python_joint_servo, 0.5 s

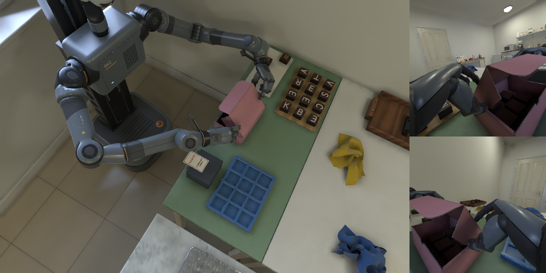R joints 66 48 -74 96 33 -9 83, 651 84 112, 7 72 -69, 82 35 45, 29, tips 17 15 124, 26 77 125, 6 43 75, -13 40 67. L joints 19 46 9 95 94 -60 -12, 641 305 107, 22 -66 -72, -83 26 -49, 28, tips 17 -15 124, 26 -76 124, 6 -44 75, -13 -41 67. Torso joints 476. Base. Camera 847 -448 1197, -22 36 -91, 79 61 5
right.servo_j([1.147, 0.838, -1.290, 1.681, 0.568, -0.152, 1.452])
right.gripper.move(0.029)
right.move_thumb(0.017, 0.015, 0.124)
right.move_index(0.026, 0.077, 0.125)
right.move_middle(0.006, 0.043, 0.075)
right.move_ring(-0.013, 0.040, 0.067)
left.servo_j([0.329, 0.804, 0.157, 1.666, 1.642, -1.052, -0.205])
left.gripper.move(0.028)
left.move_thumb(0.017, -0.015, 0.124)
left.move_index(0.026, -0.076, 0.124)
left.move_middle(0.006, -0.044, 0.075)
left.move_ring(-0.013, -0.041, 0.067)
torso.move(0.476)
base.move(0.000, 0.000, 0.000)

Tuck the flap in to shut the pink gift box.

right.servo_j([1.268, 0.979, -1.217, 2.029, 0.509, -0.731, 1.713])
right.gripper.move(0.028)
right.move_index(0.026, 0.076, 0.125)
right.move_middle(0.006, 0.044, 0.075)
left.servo_j([0.454, 0.825, 0.116, 1.512, 1.722, -1.239, -0.531])
left.move_index(0.026, -0.076, 0.125)
left.move_ring(-0.013, -0.041, 0.066)
